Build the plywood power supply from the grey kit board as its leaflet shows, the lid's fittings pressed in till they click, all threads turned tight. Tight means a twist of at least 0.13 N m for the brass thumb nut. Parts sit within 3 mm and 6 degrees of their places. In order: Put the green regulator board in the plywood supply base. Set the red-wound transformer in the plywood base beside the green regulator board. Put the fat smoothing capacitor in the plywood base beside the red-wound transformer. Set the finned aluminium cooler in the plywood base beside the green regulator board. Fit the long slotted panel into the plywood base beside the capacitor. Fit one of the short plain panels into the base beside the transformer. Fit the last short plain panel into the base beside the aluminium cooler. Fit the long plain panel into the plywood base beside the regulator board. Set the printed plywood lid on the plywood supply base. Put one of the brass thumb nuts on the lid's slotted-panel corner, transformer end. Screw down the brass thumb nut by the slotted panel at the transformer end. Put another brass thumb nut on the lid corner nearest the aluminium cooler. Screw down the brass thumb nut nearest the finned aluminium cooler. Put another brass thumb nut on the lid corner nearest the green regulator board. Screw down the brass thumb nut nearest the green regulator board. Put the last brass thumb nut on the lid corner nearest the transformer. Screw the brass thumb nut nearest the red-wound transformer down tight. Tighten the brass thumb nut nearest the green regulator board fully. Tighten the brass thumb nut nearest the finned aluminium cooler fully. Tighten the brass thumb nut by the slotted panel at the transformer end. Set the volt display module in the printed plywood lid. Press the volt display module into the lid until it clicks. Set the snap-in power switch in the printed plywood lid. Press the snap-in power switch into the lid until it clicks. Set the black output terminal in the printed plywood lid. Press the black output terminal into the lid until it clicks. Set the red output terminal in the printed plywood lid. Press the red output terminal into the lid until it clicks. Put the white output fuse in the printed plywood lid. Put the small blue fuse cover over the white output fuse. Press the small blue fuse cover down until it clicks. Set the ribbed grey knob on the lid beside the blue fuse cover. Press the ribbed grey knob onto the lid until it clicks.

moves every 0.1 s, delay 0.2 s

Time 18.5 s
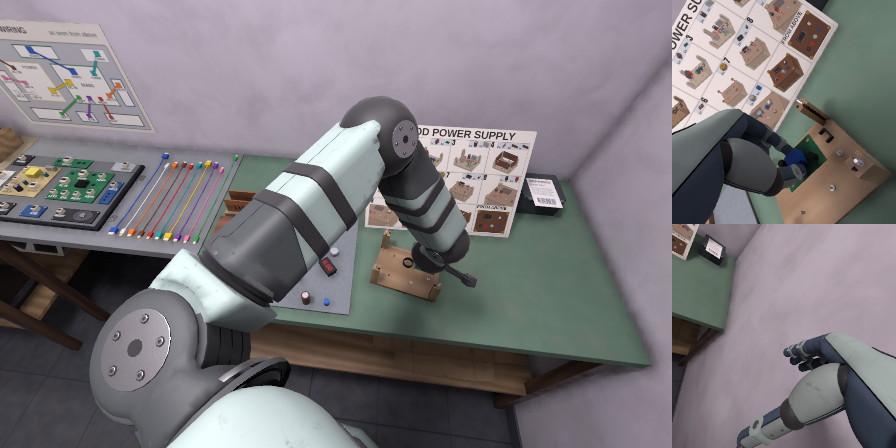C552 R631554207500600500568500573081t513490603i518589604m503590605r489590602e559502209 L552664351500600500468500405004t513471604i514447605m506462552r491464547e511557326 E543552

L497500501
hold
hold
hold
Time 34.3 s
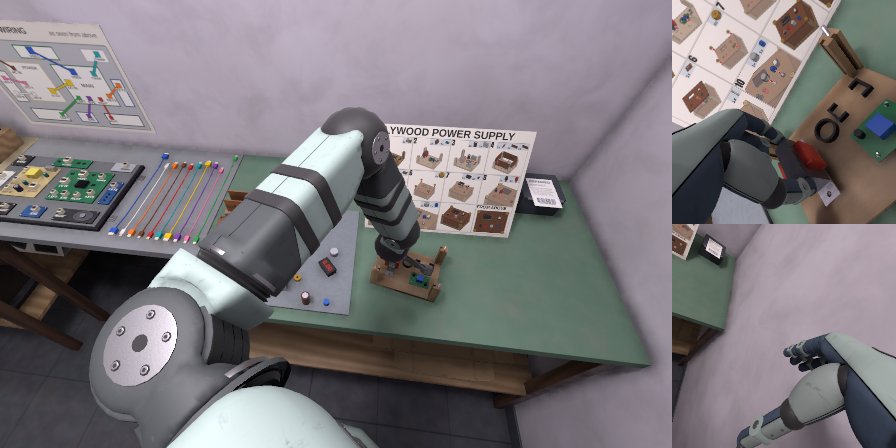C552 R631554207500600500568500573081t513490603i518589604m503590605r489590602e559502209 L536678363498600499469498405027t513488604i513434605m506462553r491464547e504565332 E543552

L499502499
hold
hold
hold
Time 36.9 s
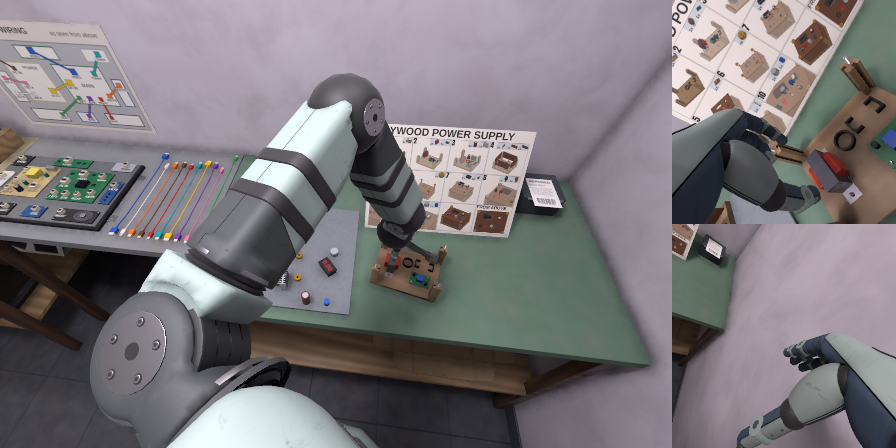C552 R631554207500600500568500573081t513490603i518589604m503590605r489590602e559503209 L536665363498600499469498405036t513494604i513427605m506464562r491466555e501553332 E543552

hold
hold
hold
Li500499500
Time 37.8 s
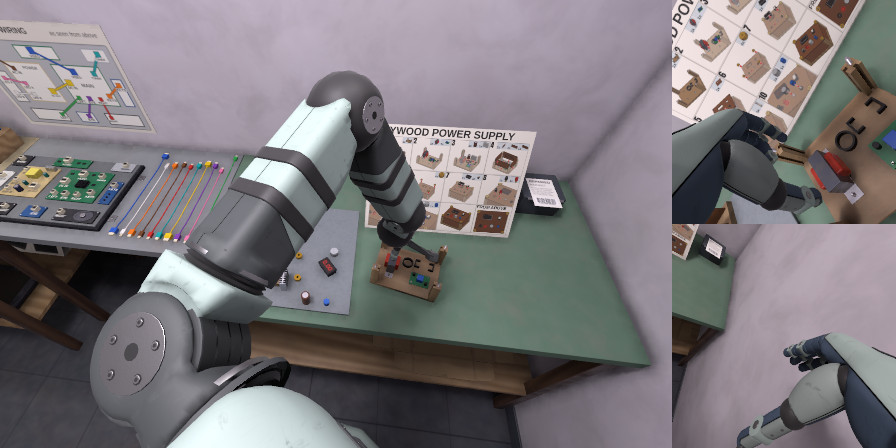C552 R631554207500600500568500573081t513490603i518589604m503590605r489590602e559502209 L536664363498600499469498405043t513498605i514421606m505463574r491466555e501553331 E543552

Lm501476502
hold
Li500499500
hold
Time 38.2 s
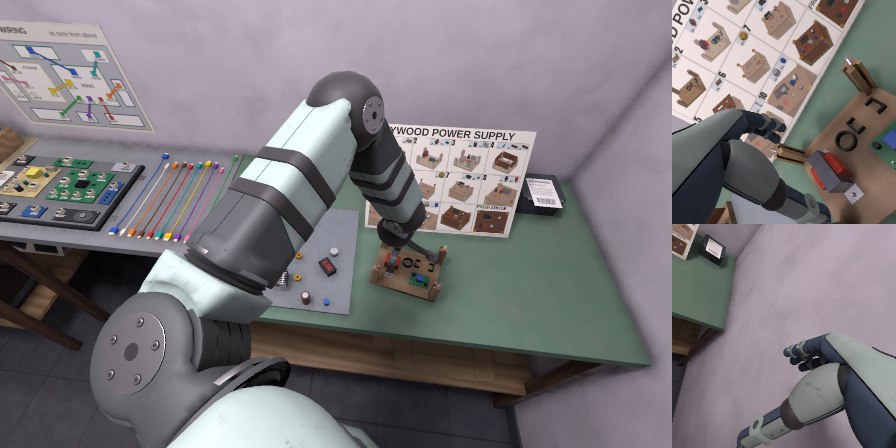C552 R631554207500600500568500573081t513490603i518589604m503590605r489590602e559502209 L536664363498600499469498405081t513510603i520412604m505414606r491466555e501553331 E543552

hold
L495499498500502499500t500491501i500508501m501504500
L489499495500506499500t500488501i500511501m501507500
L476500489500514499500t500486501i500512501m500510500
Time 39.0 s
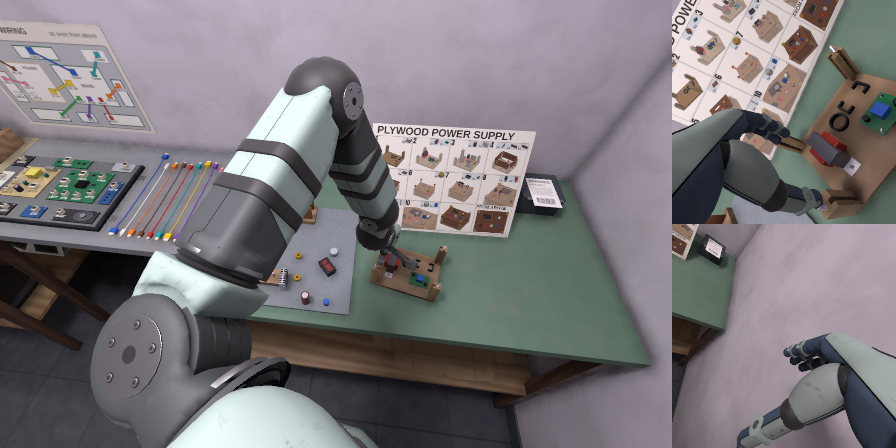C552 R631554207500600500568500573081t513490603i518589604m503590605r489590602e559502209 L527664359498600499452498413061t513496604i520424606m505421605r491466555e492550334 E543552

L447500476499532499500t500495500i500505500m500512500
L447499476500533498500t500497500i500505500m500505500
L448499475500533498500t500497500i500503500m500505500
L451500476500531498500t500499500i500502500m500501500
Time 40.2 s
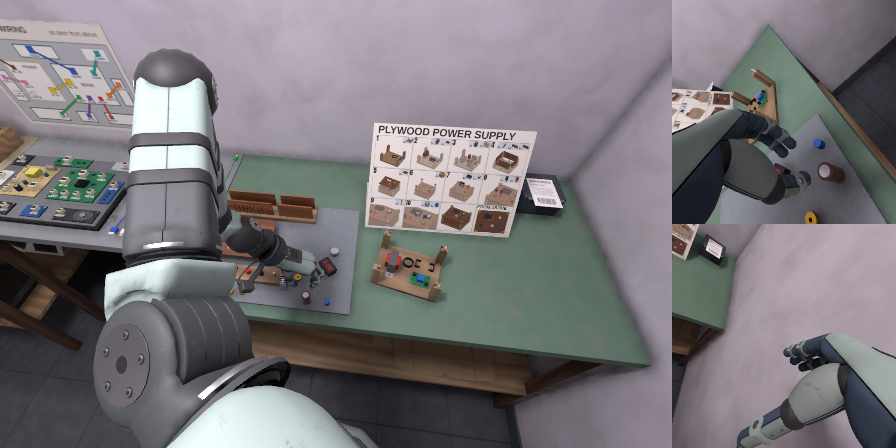C552 R631554207500600500568500573081t513490603i518589604m503590605r489590602e560503209 L480665336501600499400501493028t513480604i520440605m505440605r492466556e451551340 E543552

hold
hold
L501500499
hold
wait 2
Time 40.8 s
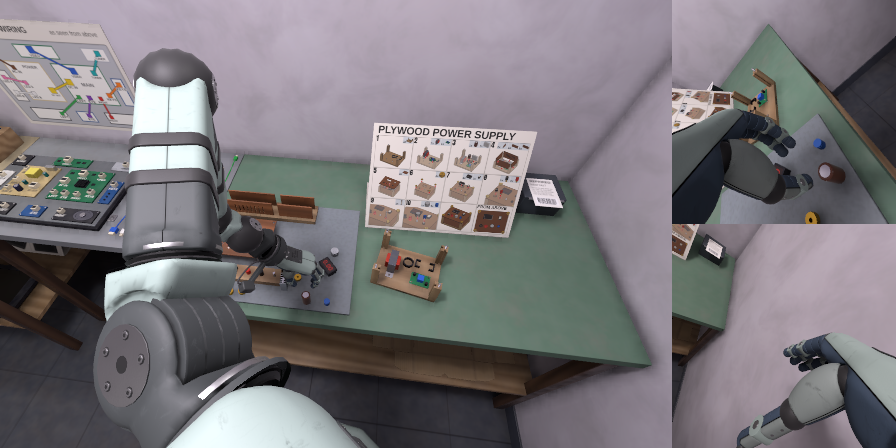C552 R631554207500600500568500573081t513490603i518589604m503590605r489590602e560503209 L480665336501600499400501492030t513482605i520439605m505439605r492466556e451551340 E543552

L499505498
L499511498
L499520499
L499527500501500501500
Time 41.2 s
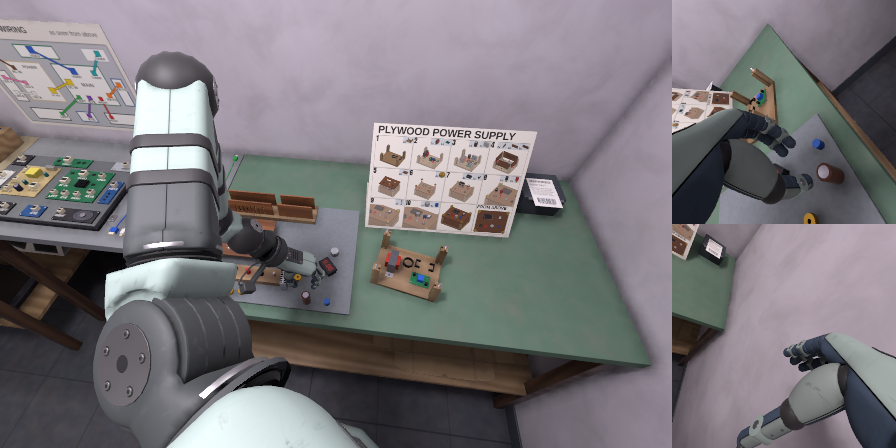C552 R631554207500600500568500573081t513490603i518589604m503590605r489590602e560503209 L480666336501600499400501492030t513482605i520439605m505439605r492466556e451552340 E543552

L499529500
L499525499
L500518499
L500511499
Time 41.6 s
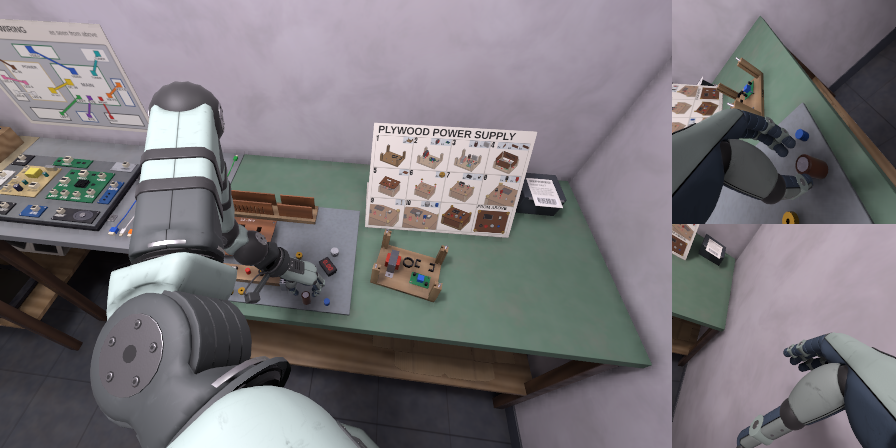C552 R631554207500600500568500573081t513490603i518589604m503590605r489590602e560503209 L480677336500600500400500493030t513482605i520439605m505439605r492466556e450562342 E543552

L500504499
hold
hold
Lt500497500i500501501m500502500
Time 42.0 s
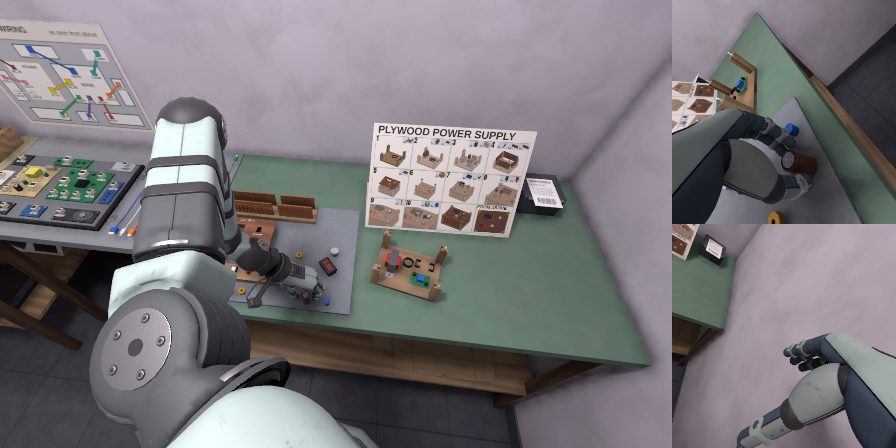C552 R631554207500600500568500573081t513490603i518589604m503590605r489590602e560503209 L480682336500600500400500493030t513482605i520439605m505439605r492466556e449568343 E543552

Lt500494500i500504501m500506500
Lt500494500i500505500
Lt500494500i500507500m500506500
Lt500495500i500507500m500506500
Lt500495500i500506500m500506500
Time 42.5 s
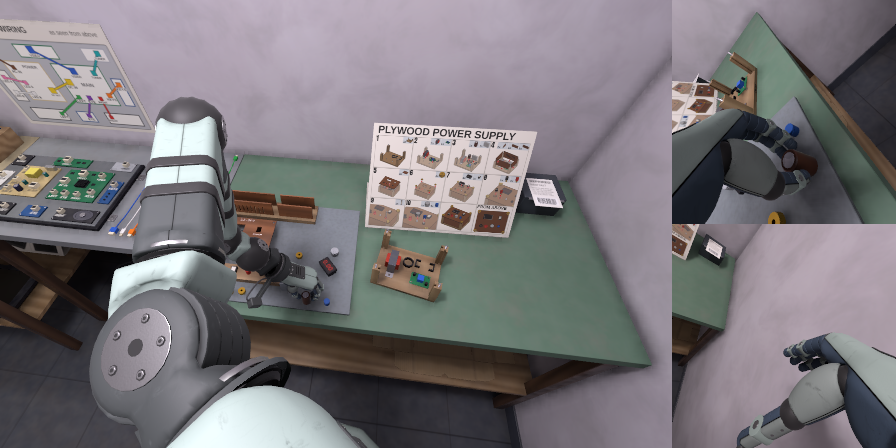C552 R631554207500600500568500573081t513490603i518589604m503590605r489590602e560503209 L480682336500600500400500492021t513477605i520443606m505444606r492466556e449568343 E543552

Lt500498499i500502499m500501499
Lt500492497i500504498m500502498r500500499
Lt501486495i499506497m500505497r500500497
Lt501484495i499507498m500507497
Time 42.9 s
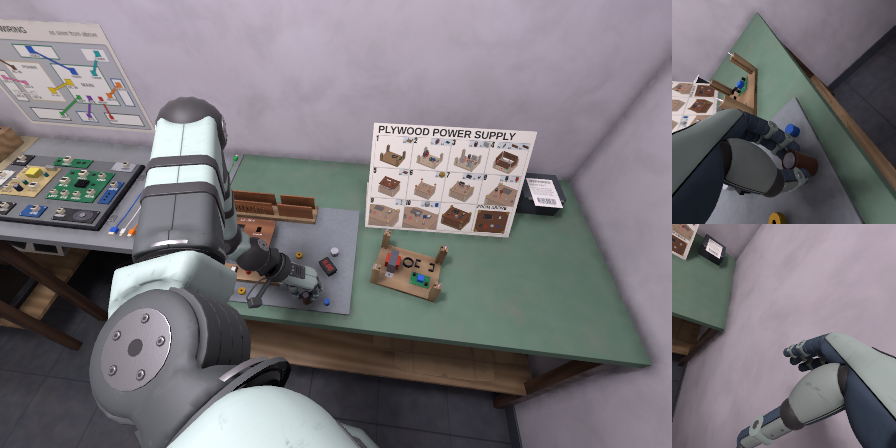C552 R631554207500600500568500573081t513490603i518589604m503590605r489590602e560503209 L480681336500600500400500492017t513476605i520447606m505447606r492466556e449568343 E543552

hold
L500498499t502486496i499508498r500500498
L500495499r500500498
L500487499r500500498
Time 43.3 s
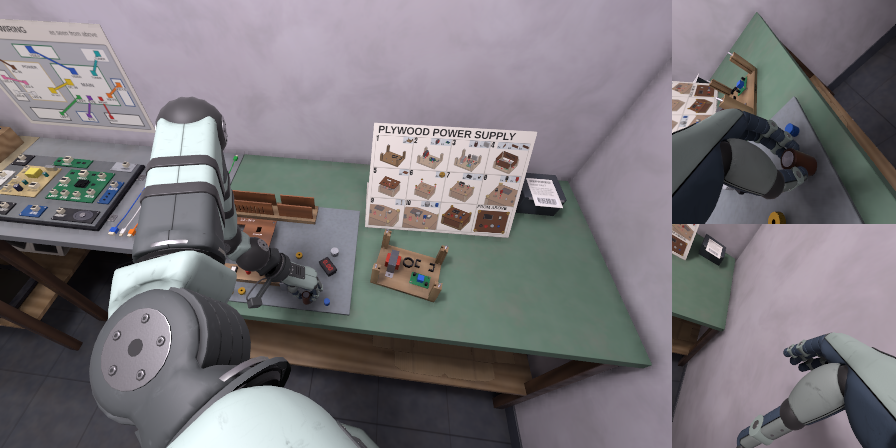C552 R631554207500600500568500573081t513490603i518589604m503590605r489590602e560503209 L480682336500600500400500492014t513474604i520447605m506447605r492466553e449568343 E543552

L499478499
L500464499r500500498
L504454500500499500500
L516458505500494500500
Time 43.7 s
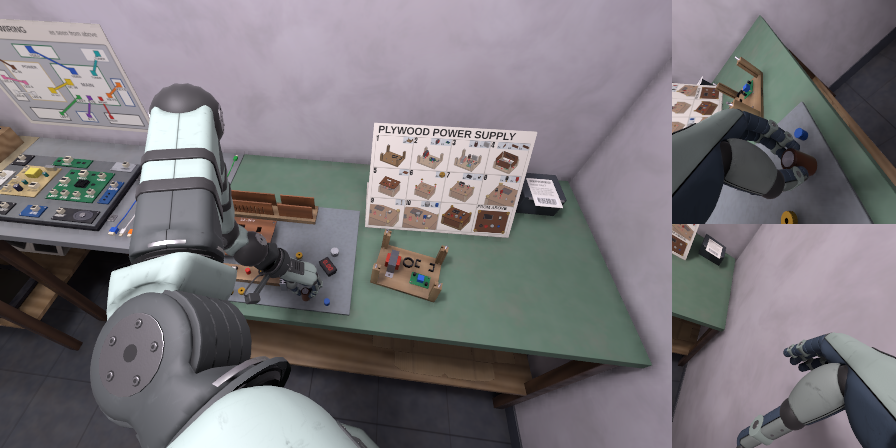C552 R631554207500600500568500573081t513490603i518589604m503590605r489590602e560503209 L480675336500600500400500492014t513474604i521447605m506447605r492466551e449563342 E543552

L530470511500487500500r500499498
L544485516500481500500
L553494520500478500500
L555499521500477500500
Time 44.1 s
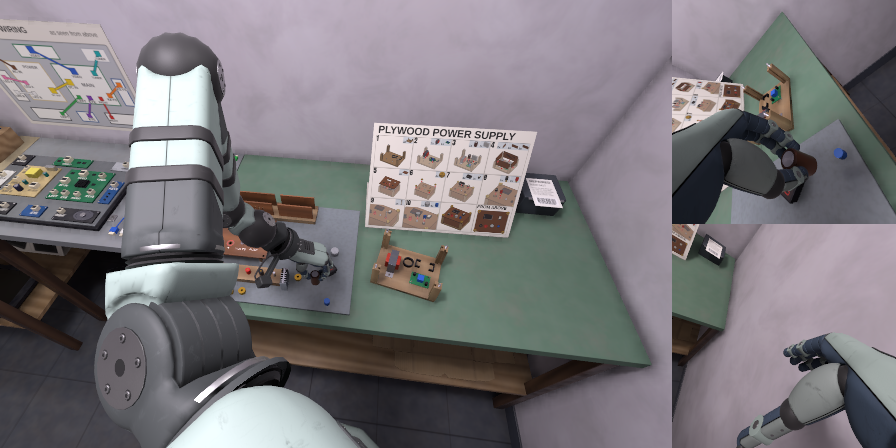C552 R631554207500600500568500573081t513490603i518589604m503590605r489590602e560503209 L489660340500600500402500479014t513474604i521447605m506447605r492465549e455546339 E543552

L554500521500477500500t502486496r500499499
L555499520500477500500
L557499521500476500500
L558499521500475500500e552503485
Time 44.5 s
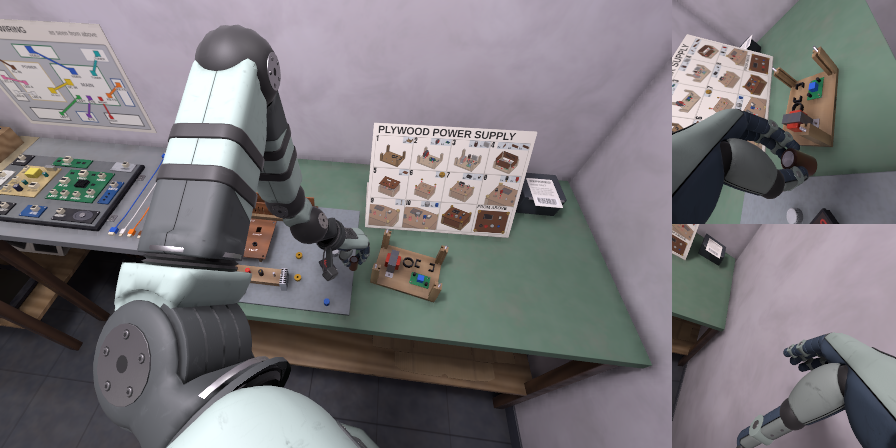C552 R631554207500600500568500573081t513490603i518589604m503590605r489590602e560503209 L512659350500600500414499449014t513474604i521447605m506447605r492465547e471544338 E543552

L559499522501474500500
L553500521501476499500
L546501519500479499500
L529502512500485500500
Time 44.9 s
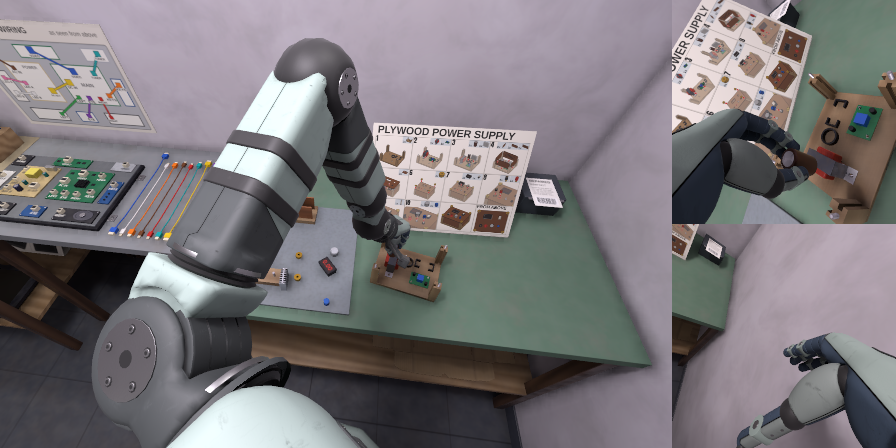C552 R631554207500600500568500573081t513490603i518589604m503590605r489590602e559502209 L536659360500600500437500422014t513474604i521447605m506447605r492464547e493545333 E543552

L514502506500492500500
L503501502
hold
L498499500501500500500
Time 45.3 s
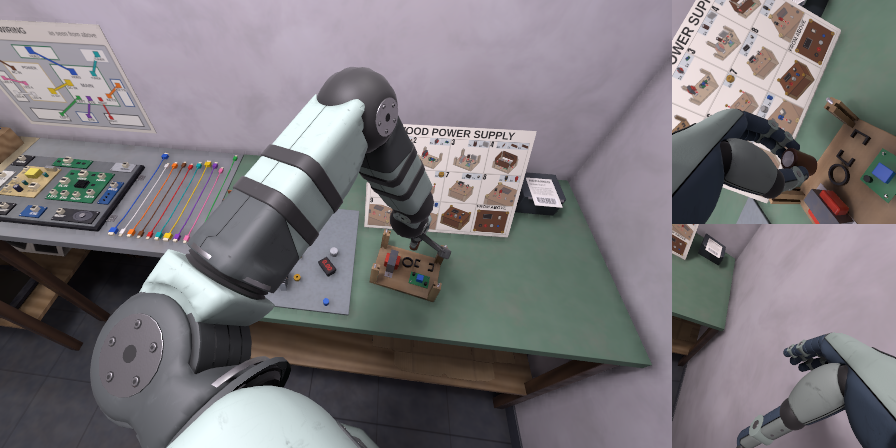C552 R630554207500600500568500573081t513490603i518589604m503590605r489590602e559502209 L547660364500600499452500412014t513474604i521447605m506447605r492464547e504550328 E543552

hold
L499500499
hold
L498502500499500499500t503486495i498508497
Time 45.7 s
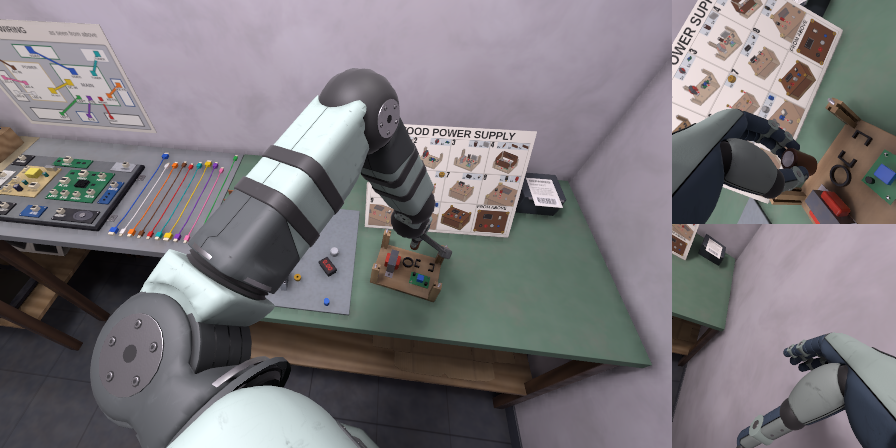C552 R631554207500600500568500573081t513490603i518589604m503590605r489590602e559502209 L548660365500600500452500412014t513474604i521447605m506447605r492464547e505551328 E543552

L497506501
L497516502499500498500
L498525501
L498532500
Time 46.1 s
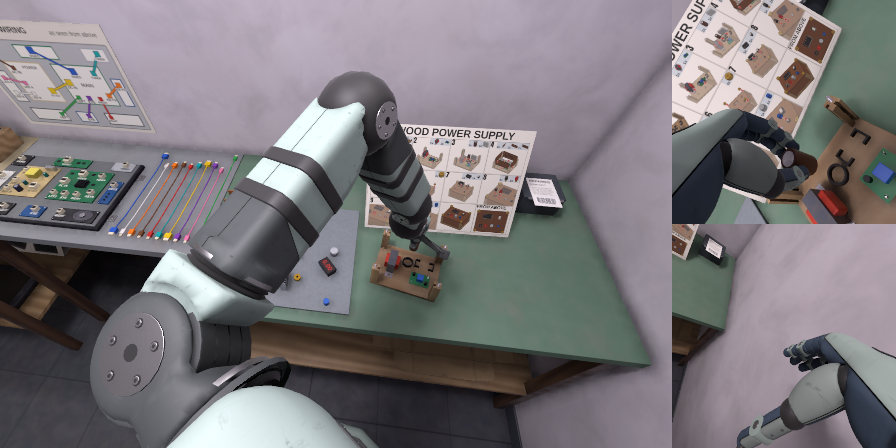C552 R631554207500600500568500573081t513490603i518589604m503590605r489590602e559502209 L547662365501600499452500412014t514474604i521447605m506448605r492464547e504552329 E543552

L499532499
L500525499
L499515500
R498499499 L499506500
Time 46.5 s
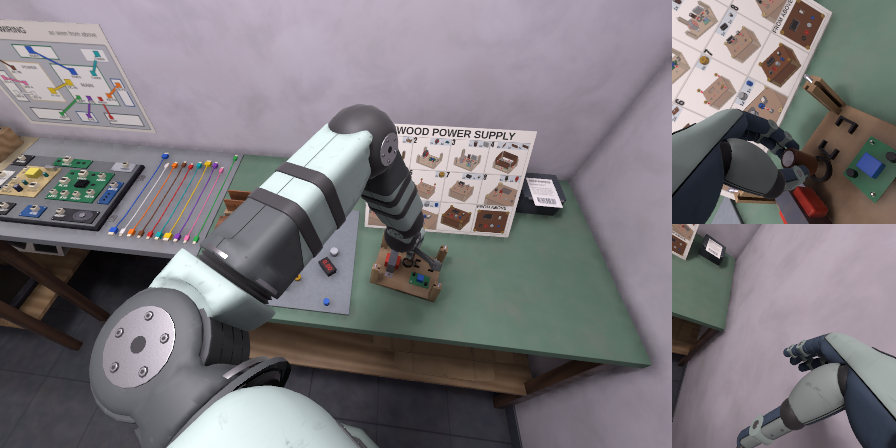C552 R631554207500600500568500573081t513490603i518589604m503590605r489590602e559502209 L547675365502600499452500412014t514474604i520447605m506448605r492464547e506562330 E543552

hold
hold
hold
Lt501486496m499506498
hold
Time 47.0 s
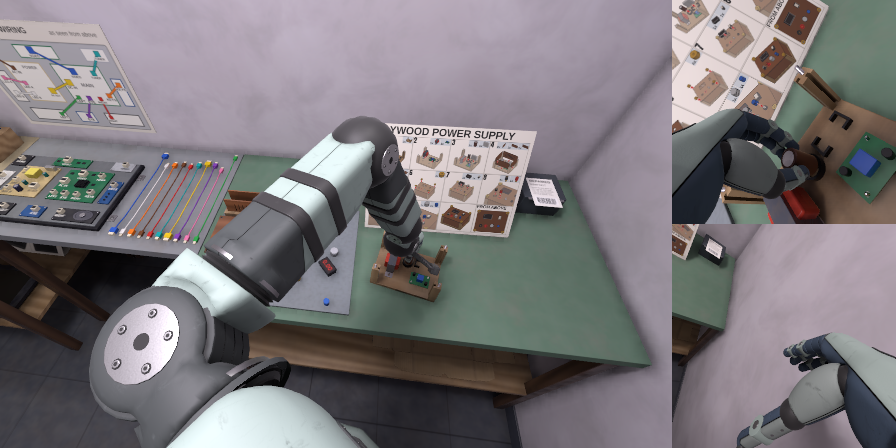C552 R631554207500600500568500573081t513490603i518589604m503590605r489590602e559502209 L547678365502600499452500412014t514474604i520447605m506448605r492464547e507567331 E543552

hold
L498499500
hold
hold
hold
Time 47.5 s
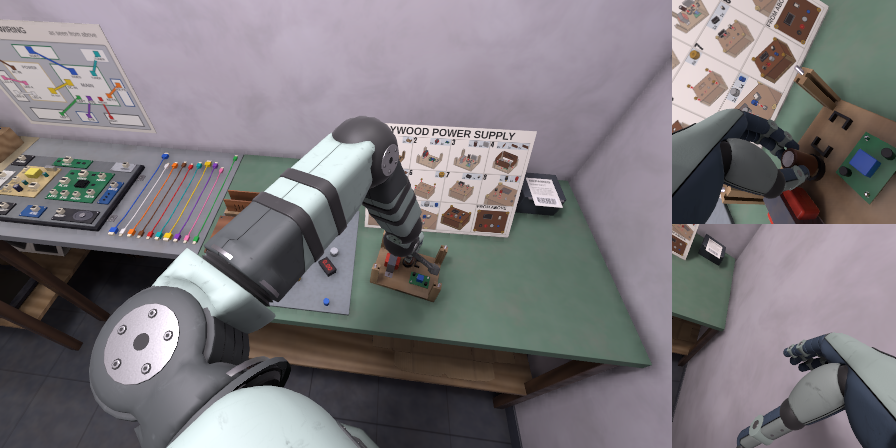C552 R631554207500600500568500573081t513490603i518589604m503590605r489590602e559502209 L547678365502600499452500412014t514474604i520447605m505448605r492464547e507567331 E543552

Lt500486496
L499500500501499501500
L499501499501499502500
L500503499
L500504499
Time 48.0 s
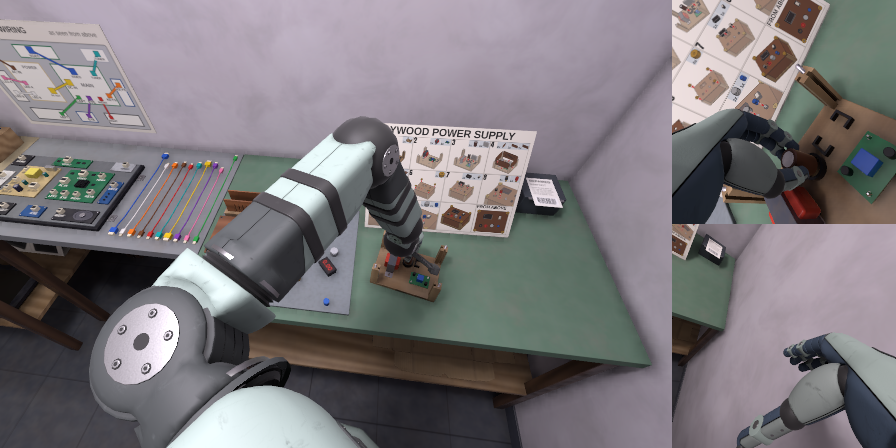C552 R631554207500600500568500573081t513490603i518589604m503590605r489590602e559502209 L547678365501600500452500412014t514474604i520447605m505448605r492464547e507567330 E543552

L499504500
L499504500
L499505500
L499504499
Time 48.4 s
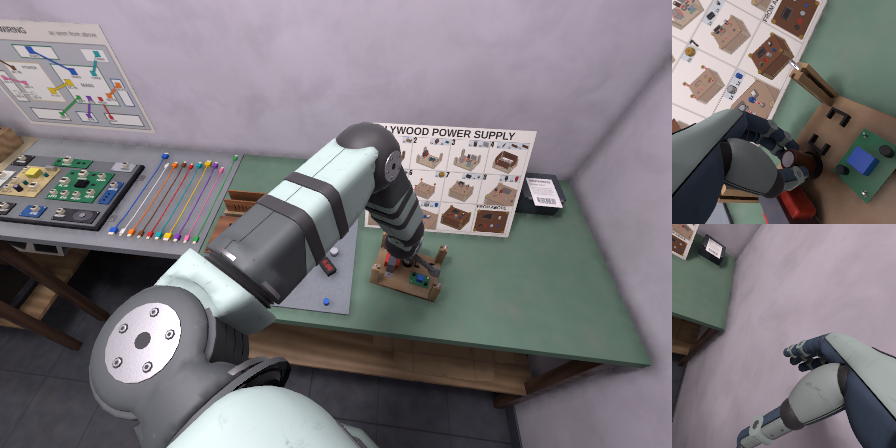C552 R631554207500600500568500573081t513490603i518589604m503590605r489590602e559502209 L547680365500600500453500412014t513474604i520447605m505448605r492464547e508568330 E543552

hold
L499499500
hold
L498500500
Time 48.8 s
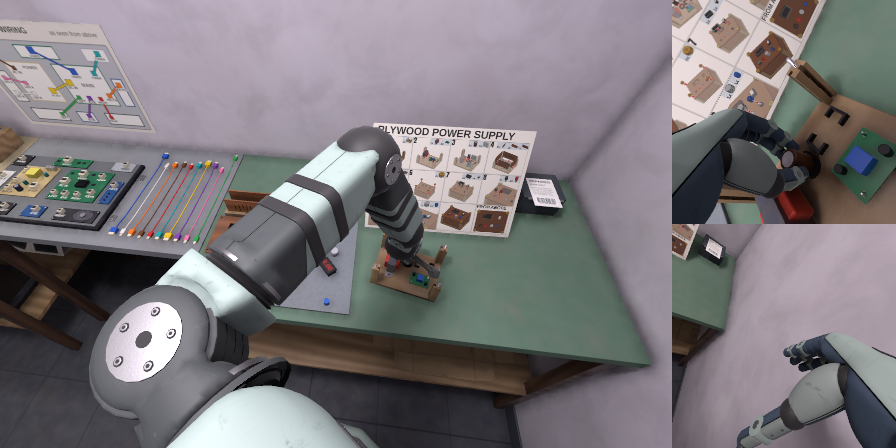C552 R631554207500600500568500573081t513490603i518589604m503590605r489590602e559502209 L547681365500600500452500412014t513474604i520447605m505448605r492464547e508570330 E543552

hold
hold
hold
Lt500492498i499504499m500503499
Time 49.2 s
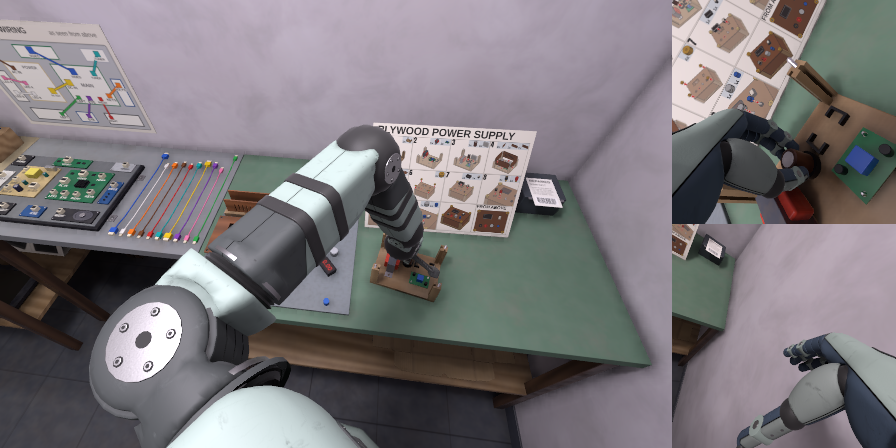C552 R631554207500600500568500573081t513490603i518589604m503590605r489590602e559502209 L547681365500600500452500412014t513474605i520447605m505448605r492464547e508569330 E543552

Lt500499500i500501500m500501500
Lt500501500i500499500m500499500
hold
Lt500501500i500499500m500499500
Li500499500m500499500
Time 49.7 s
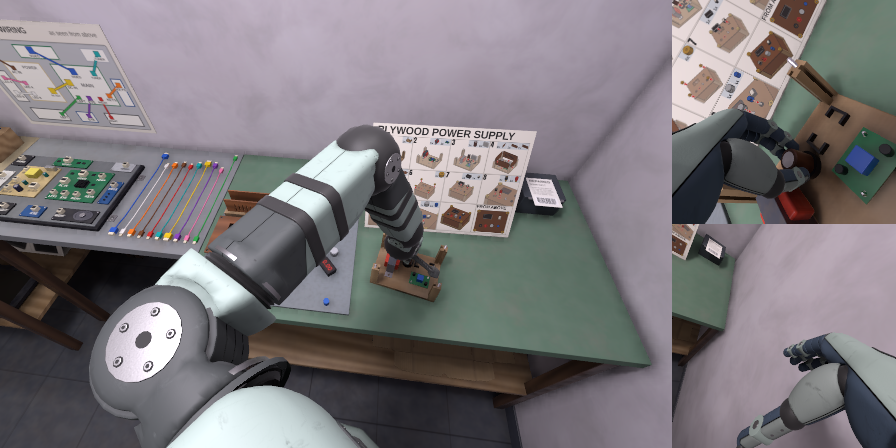C552 R631554207500600500568500573081t513490603i518589604m503590605r489590602e559502209 L547681365500600500452500412016t513476605i521446605m505447605r492464547e508569330 E543552

Lt500504500i500495500m500495500
Lt500505500i499494500m500494500r500501504
Lt500504500
Li500499500r500501504
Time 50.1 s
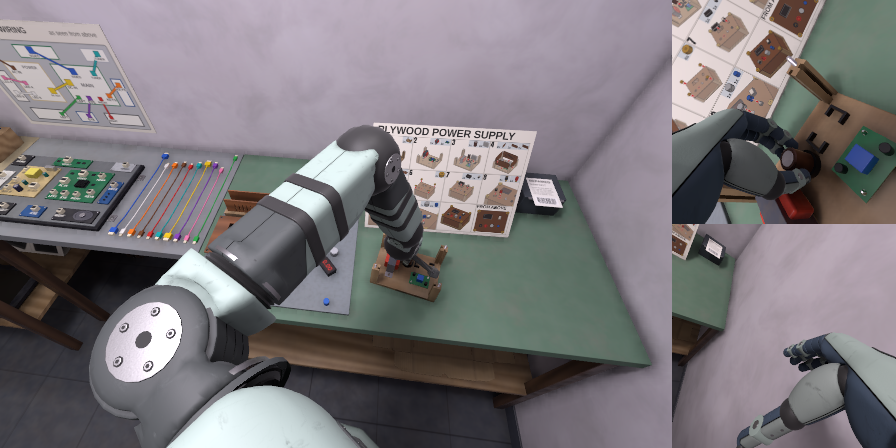C552 R631554207500600500568500573081t513490603i518589604m503590605r489590602e559502209 L547681365500600500452500412022t513478605i521443605m505444605r492464547e508569330 E543552

Lr500501505
Li500501500
hold
L499497500t499500500r500500502
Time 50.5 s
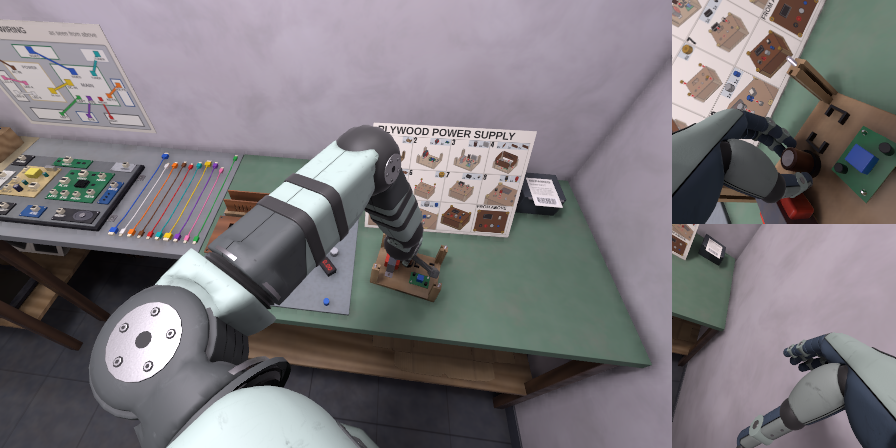C552 R631554207500600500568500573081t513490603i518589604m503590605r489590602e559502209 L547681365500600500452500412028t513481605i520440605m505440605r492466553e508569330 E543552

L499492500r500500501
L499484499
L498475499
L497466499500501500500
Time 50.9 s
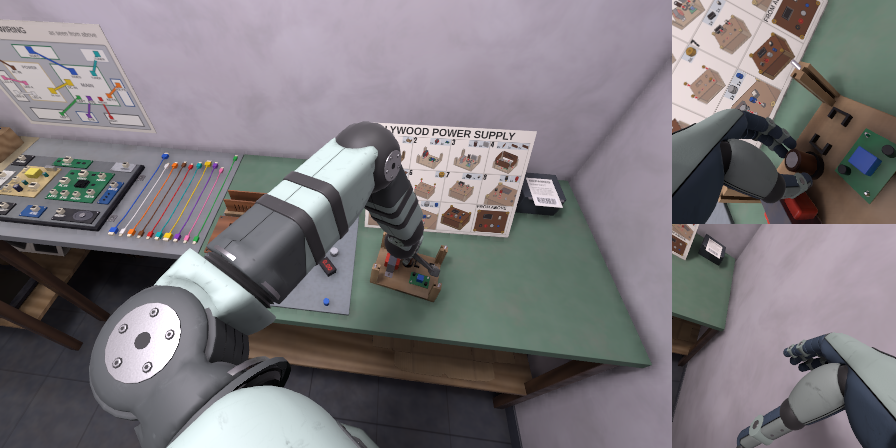C552 R631554207500600500568500573081t513490603i518589604m503590605r489590602e559502209 L547679365500600500452500412028t512481605i520441605m505440605r492466555e508568330 E543552

L489466499500504500500
L476475496500509500500
L461485493500514500500
L447493491500519500500
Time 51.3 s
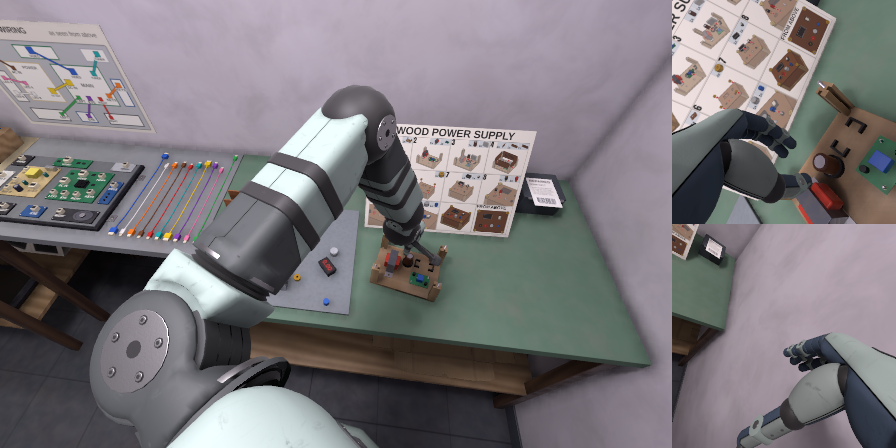C552 R630554207500600500568500573081t513490603i518589604m503590605r489590602e559502209 L544666365500600500449500414028t512481605i520441605m505440605r492466555e504556330 E543552

L440498490500522500500
L441500489499522500500
L441500489499522500500
L440500489500523499500
